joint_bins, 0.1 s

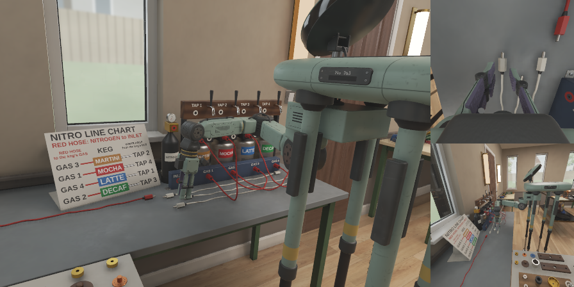R joints 22 94 -87 123 93 -82 8, 537 292 803, -1 14 -99, 100 6 0, 29. Torso joints 599. Base. Camera -389 707 1271, 83 -49 -25, -50 -87 5

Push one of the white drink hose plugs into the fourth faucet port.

128 128 128 128 128 128 128 62 128 128 128 128
